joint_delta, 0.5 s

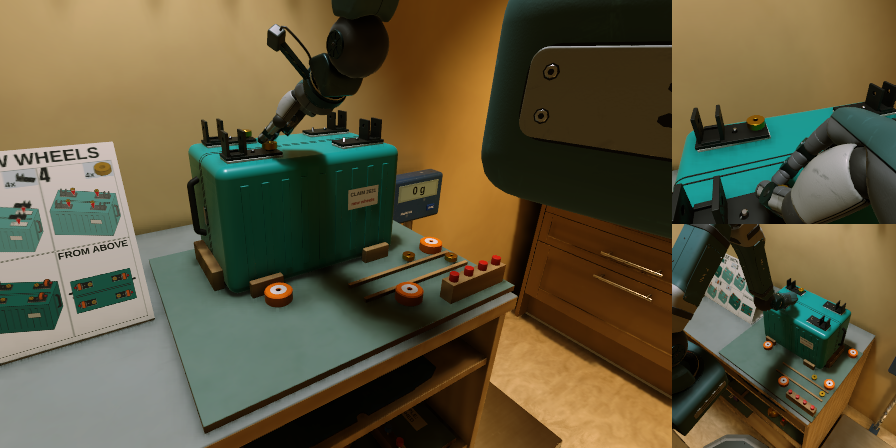R joints 4 44 124 -42 55, 617 3 267, 47 47 -75, 71 -70 1, 0, tips 25 42 121, 16 60 125, 6 45 63. Torso joints 853. Base. Camera 57 334 399, 69 -60 -41, -65 -76 1

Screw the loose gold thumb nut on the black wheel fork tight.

R502501504500496518t493480503i500513500m500499506 B500500500
